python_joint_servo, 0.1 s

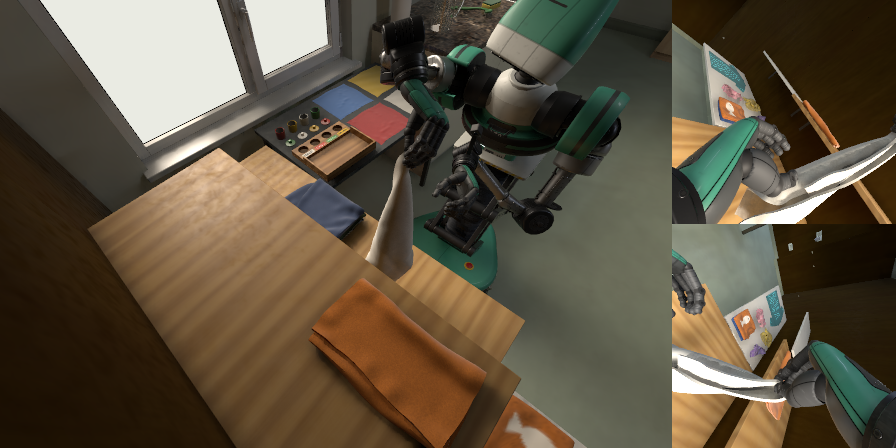R joints 122 16 -68 52 104 -75 -66, 634 -11 538, 63 7 -77, -10 99 1, 0, tips 16 41 124, 22 52 126, 5 48 125, -12 47 122, -28 49 109. L joints 34 5 -53 124 -61 -93 138, 507 33 341, 97 -25 1, -26 -97 0, 31, tips 15 -24 124, 21 -69 125, 4 -70 125, -13 -71 122, -28 -73 109. Torso joints 224. Base. Camera 1035 202 949, -39 -43 -81, -69 73 -6
right.servo_j([2.125, 0.287, -1.187, 0.910, 1.817, -1.308, -1.155])
right.gripper.move(0.000)
right.move_thumb(0.016, 0.041, 0.124)
right.move_index(0.022, 0.052, 0.126)
right.move_middle(0.005, 0.048, 0.125)
right.move_ring(-0.012, 0.047, 0.122)
right.move_little(-0.028, 0.049, 0.109)
left.servo_j([0.595, 0.089, -0.920, 2.172, -1.063, -1.619, 2.412])
left.gripper.move(0.031)
left.move_thumb(0.015, -0.024, 0.124)
left.move_index(0.021, -0.069, 0.125)
left.move_middle(0.004, -0.070, 0.125)
left.move_ring(-0.013, -0.071, 0.122)
left.move_little(-0.028, -0.073, 0.109)
torso.move(0.224)
base.move(0.000, 0.000, 0.000)

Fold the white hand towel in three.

right.servo_j([2.126, 0.287, -1.186, 0.909, 1.818, -1.309, -1.155])
right.move_thumb(0.022, 0.085, 0.096)
right.move_index(0.018, 0.025, 0.112)
right.move_middle(0.005, 0.037, 0.118)
right.move_little(-0.027, 0.049, 0.109)
left.move_thumb(0.015, -0.023, 0.124)
left.move_index(0.021, -0.070, 0.125)
left.move_middle(0.004, -0.069, 0.125)
